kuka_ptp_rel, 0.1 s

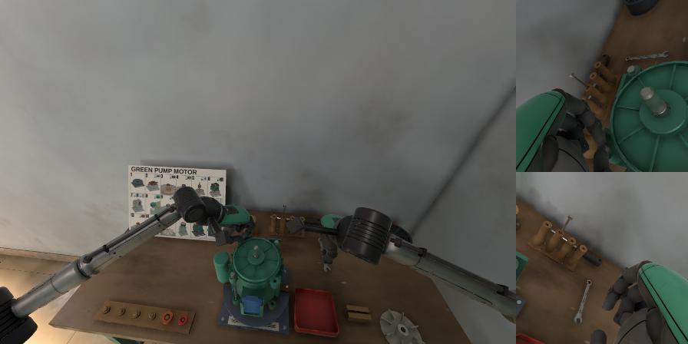R joints 43 50 -59 133 27 -93 71, 398 -124 263, 0 -1 -100, 100 -9 0, 12, tips 17 28 106, 17 66 108, 6 43 74, -10 40 66, -21 39 60. L joints 29 45 -41 116 50 -65 3, 438 101 216, 1 -1 -100, -71 71 -1, 0, tips 16 -37 106, 19 -57 109, 6 -44 70, -9 -41 62, -22 -41 56. Torso joints 376. Base. Camera 97 10 693, 82 9 -57, 11 -99 0

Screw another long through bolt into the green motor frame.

R: PTP_REL {A1 0.00, A2 0.01, A3 0.03, A4 -0.08, A5 0.05, A6 0.07, A7 -0.05}
R: GRIP(12.3)
L: PTP_REL {A1 0.07, A2 -0.08, A3 -0.04, A4 -0.10, A5 0.00, A6 -0.03, A7 -0.03}
